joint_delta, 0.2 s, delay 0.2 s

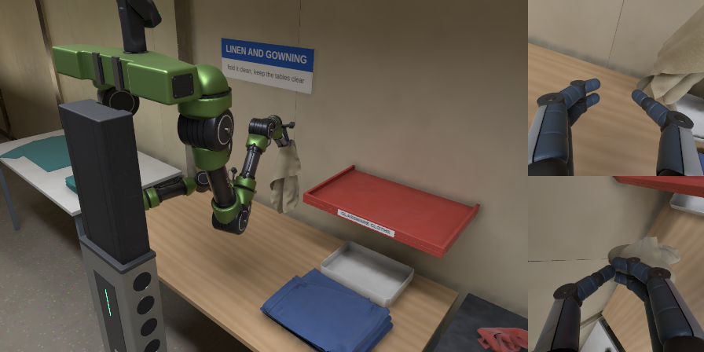R joints -17 14 126 1 -57 160, 643 -76 536, 72 0 -70, -62 -47 -63, 0, tips 0 -9 142, 12 4 144, -12 2 144. L joints -19 -15 110 47 -29 70, 552 60 291, 87 0 -49, 10 -98 19, 43, tips 0 31 145, 12 -29 146, -12 -30 147. Torso joints 804. Base. Camera -600 -1007 1107, 69 58 -43, 65 -76 1

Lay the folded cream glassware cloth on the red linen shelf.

R487464510488513509500t500519489i500485492m500485491 L434494420523577386501t500501501i500500500m500499500 B500500500
